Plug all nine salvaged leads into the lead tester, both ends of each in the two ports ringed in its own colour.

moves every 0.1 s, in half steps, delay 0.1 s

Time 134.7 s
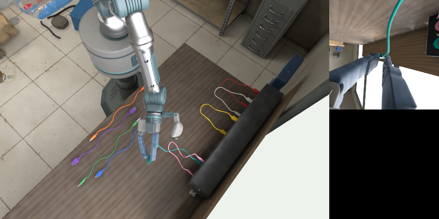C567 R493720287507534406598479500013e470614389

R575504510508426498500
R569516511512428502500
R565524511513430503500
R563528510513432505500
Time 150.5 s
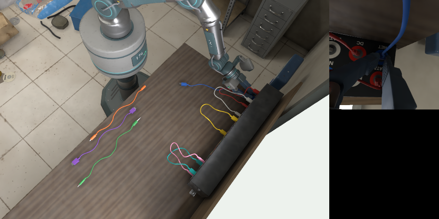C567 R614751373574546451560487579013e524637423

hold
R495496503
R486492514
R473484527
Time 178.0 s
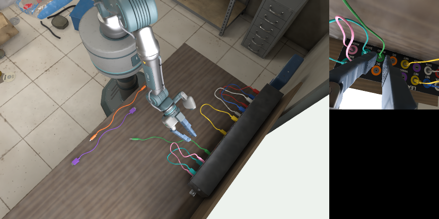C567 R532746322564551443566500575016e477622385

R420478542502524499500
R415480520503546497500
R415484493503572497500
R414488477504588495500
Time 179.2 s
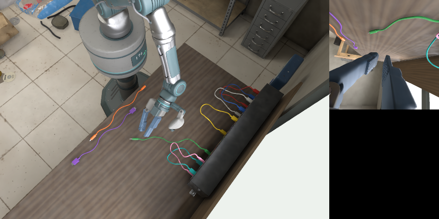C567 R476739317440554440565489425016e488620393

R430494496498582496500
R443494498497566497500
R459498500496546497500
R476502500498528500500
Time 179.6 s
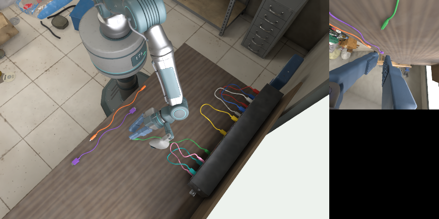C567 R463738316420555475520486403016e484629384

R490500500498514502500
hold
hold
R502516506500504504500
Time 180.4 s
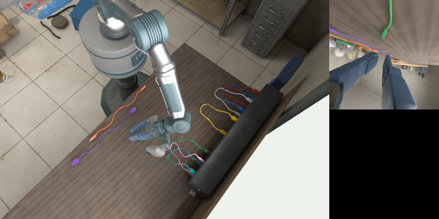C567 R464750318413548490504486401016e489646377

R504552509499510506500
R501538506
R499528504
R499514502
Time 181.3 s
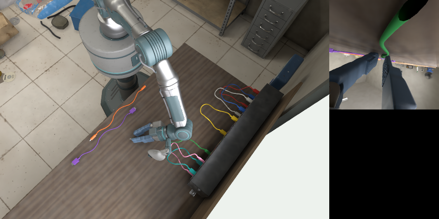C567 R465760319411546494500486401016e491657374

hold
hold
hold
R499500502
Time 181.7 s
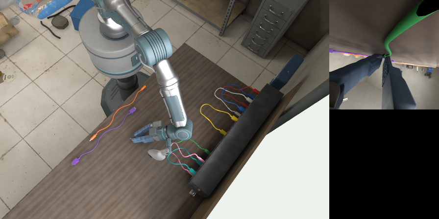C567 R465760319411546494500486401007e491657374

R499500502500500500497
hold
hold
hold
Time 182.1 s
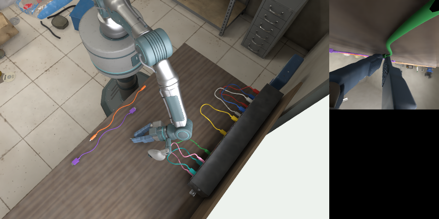C567 R465760319411546494500486401006e491657374

R499480502
R499456502
R501432502
R505424505500494500500
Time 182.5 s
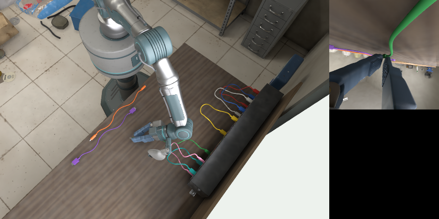C567 R465754318411546494500486401006e490650376

R530430502501470496500
R556444502500446492500
R574454504503432491500
R578460503504428492500
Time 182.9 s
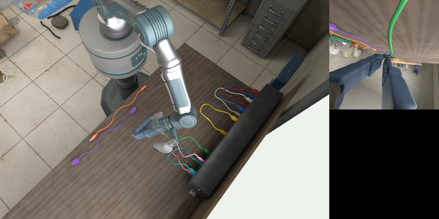C567 R474741318418549470526486405000e493632388

R578464502505428490507
R580466504506428491500
R565474505505442493500
R532486505504470498500
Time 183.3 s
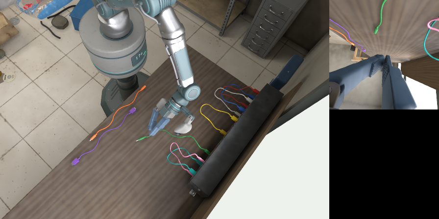C567 R491734319447555435571486431004e491617400

R507496500
hold
hold
hold
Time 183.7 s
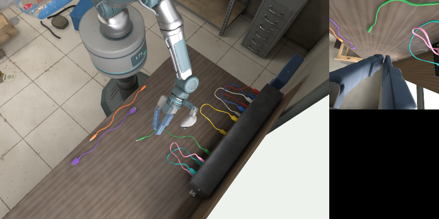C567 R493734319453556432576487436004e491616400

R479482504496512502512
R458472502493526505500
R433480503491542508500
R420500503491552511500
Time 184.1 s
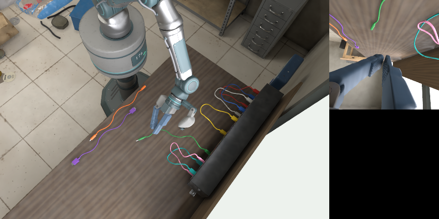C567 R487730319443553437567486427013e490617398

R427534503492548512500
R445564504492536510500
R470578504496520507500
R489574504
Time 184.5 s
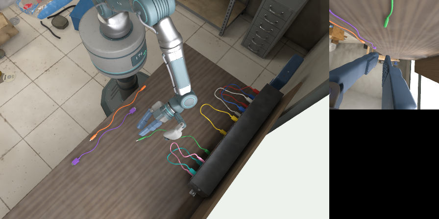C567 R473740319422545456543486411016e493632388

R497556504
R499538504
R500518502
R500504502
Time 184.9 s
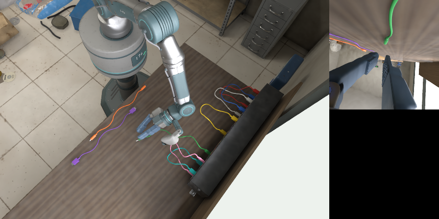C567 R473751319421544457542486410016e496640385

hold
hold
R502518500500498498500
R502536498501496496500
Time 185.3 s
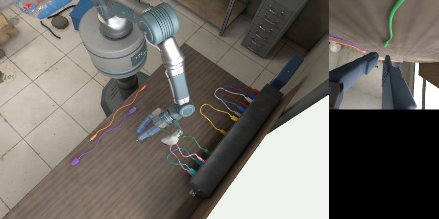C567 R473753319422545456542486410016e496641384

R500542500
R498532500
R500518502
hold
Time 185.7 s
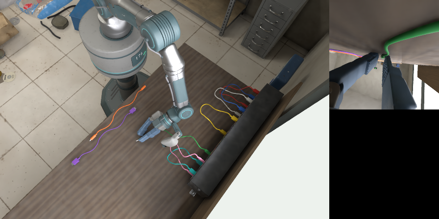C567 R473760318423546456543486411016e497646382

R500502502498500500491
hold
hold
hold
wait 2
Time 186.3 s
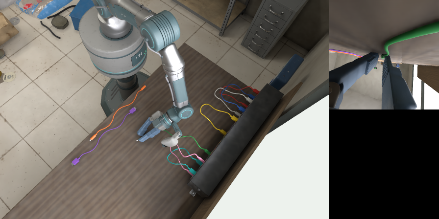C567 R473760318423546456543486411015e497646382

hold
R500504502500500500500
R500504502500500500497
hold
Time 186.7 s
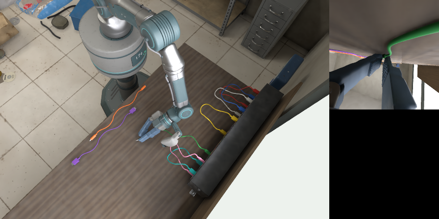C567 R473760318423546455543486411006e497646382

hold
R500482502
R500460502
R499440504500500500507
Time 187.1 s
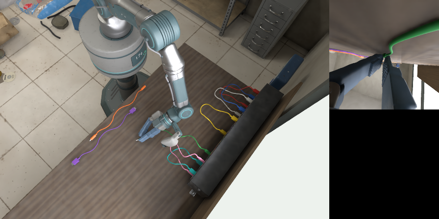C567 R473758318423546455543486411000e496643383

R499426504500498500500
R503432505498496500500
R504464503
R502490502
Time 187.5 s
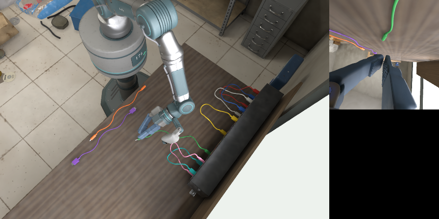C567 R474745318424546454545485412004e494633387

R500498502500500500500
hold
hold
hold
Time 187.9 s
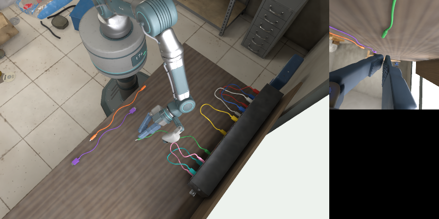C567 R474745318424546454545485412004e494633388

R495518503500508500512
R493540505500514500500
R491556504500516500500
R493556503498514500500
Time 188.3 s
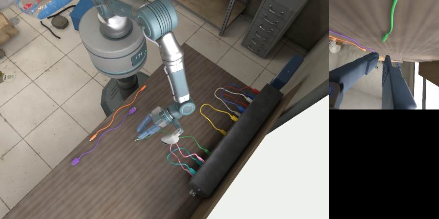C567 R473751319421546459539486409016e495640384

R496546503
R498532504500502500500
R500516504
hold
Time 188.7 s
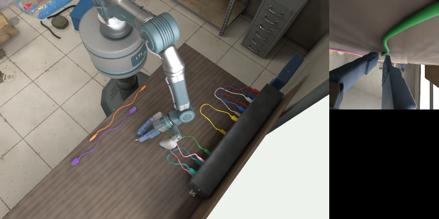C567 R472760319419546463534485407016e497647381

R500502502498500500492
hold
hold
hold
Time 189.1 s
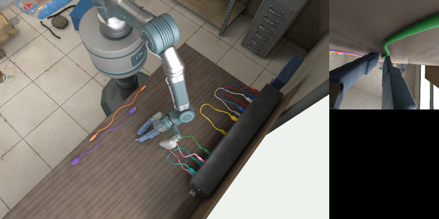C567 R472760319419546463534485407011e497648381

R500500500500500500497
hold
hold
hold
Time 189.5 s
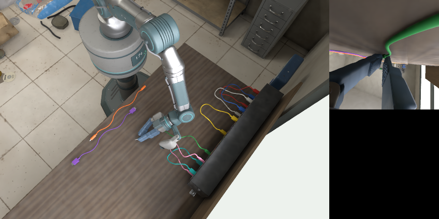C567 R472760319419546463534485407006e497648381

R500480502
R500456502
R496500504500500500507
hold
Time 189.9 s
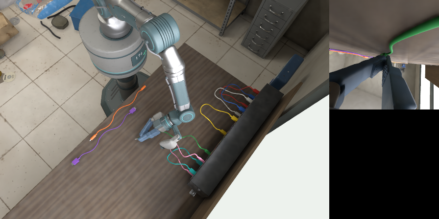C567 R472759319419545463534485407000e497647382

hold
hold
hold
R498500500
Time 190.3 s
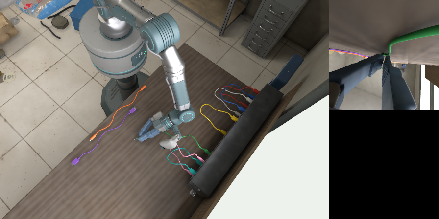C567 R472759319419545463534485407003e497647382

R498496500500500500513
R498480502504500500500
R498462502506500502500
R498456504506500503500
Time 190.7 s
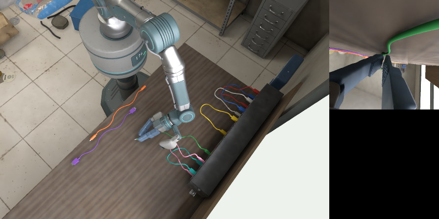C567 R472757319419546464534487407016e496644382

R500464504
R499478504502500500500
hold
hold
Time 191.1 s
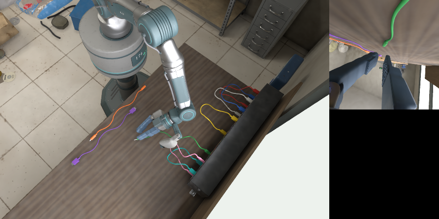C567 R472751319418546465534490407016e495641383

R498500502
R496518501500506500500
R492538501500512500500
R494544499500512500500
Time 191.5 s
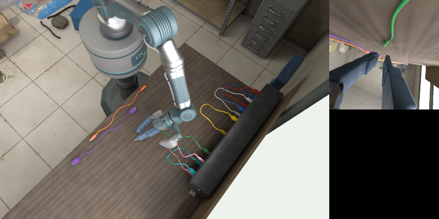C567 R472754319417546468531490406016e495645381

R496536500
R498518504
hold
R498502504500500500490
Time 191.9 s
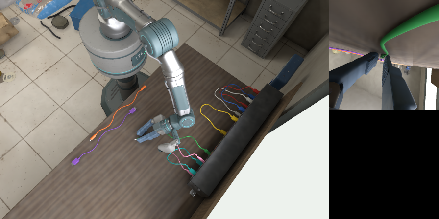C567 R471760318416546471528490404016e496650380

hold
hold
hold
hold
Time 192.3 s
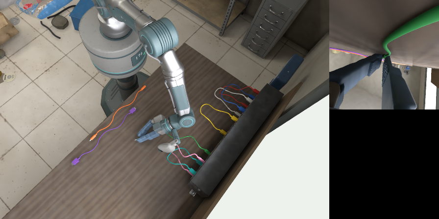C567 R471760318416546471528490404007e496650380

hold
R498482504
R498460504
R500438504
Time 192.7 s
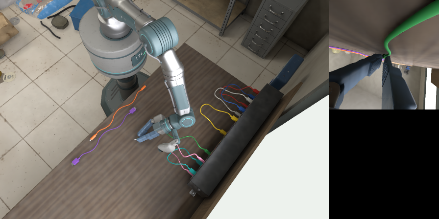C567 R471756318416546471528490404007e495647381

R500426504
R502416504500498500500
R510414503500492500500
R534432503500470500500
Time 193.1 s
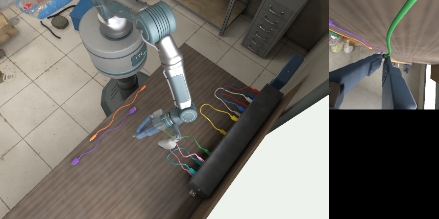C567 R472740318417546469530490405007e492634386

R560454503498448502500
R579474503498434502500
R583486502499430502500
R584490503500428500500
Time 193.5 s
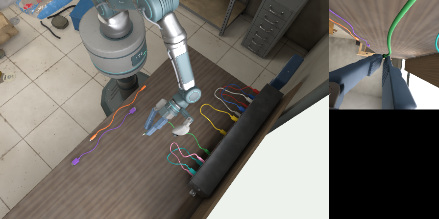C567 R487734319438545435569490428007e495622397

R585492504500428500500
R586492507498428499500
R589492509499428499500
R592490509500426500500
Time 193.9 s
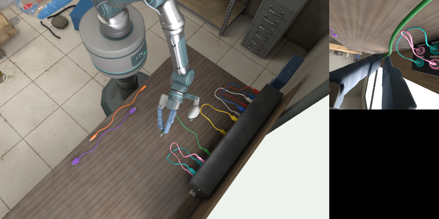C567 R506732320480545413596490473007e493616403

R591490511500424500500
R592490511499424498500
R592490513500424498500
R593490515500424498500
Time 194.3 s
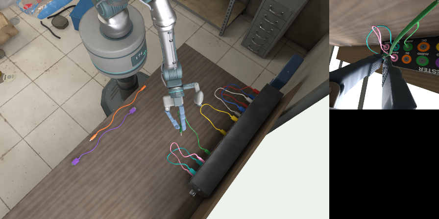C567 R526731322529545416596490528007e487612401

R591490516500424498500
R589492514500426498500
R585496508501434498500
R571504495501452498500
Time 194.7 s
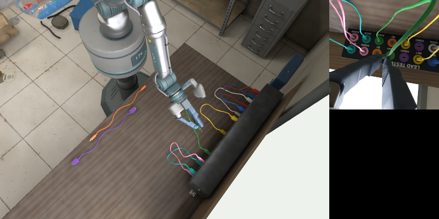C567 R546730325568545442569489572007e481614395

R557514483500472500500
R548518472498486499500
R540518469
R531512471
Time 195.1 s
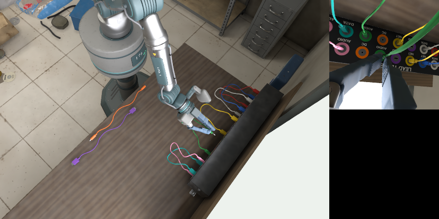C567 R557735320575545452558489581007e484622389

R523502480
R512496492
R503496500
hold
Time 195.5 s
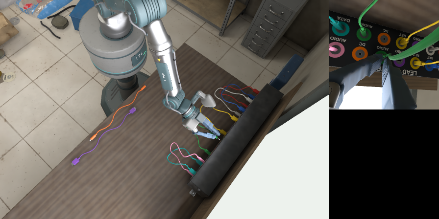C567 R560735317575545451558489580007e485624388

hold
R501496501503500500500
R504496498504500501500
R505494497
R505496497
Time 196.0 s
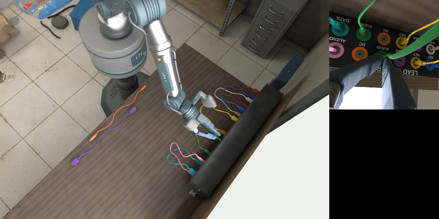C567 R561735316575546452558488580007e485624388

R508496497
R508498497
R508496497
R508496494500500500500
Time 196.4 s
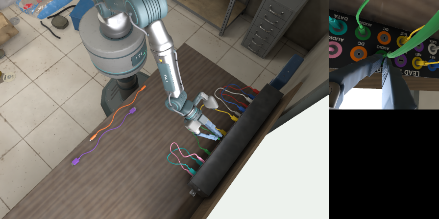C567 R562736315575546453558488580006e486625388

hold
hold
hold
hold
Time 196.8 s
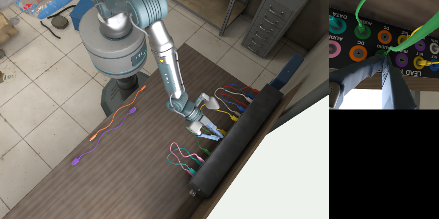C567 R563735314575546453558488580003e486625388

hold
hold
hold
hold
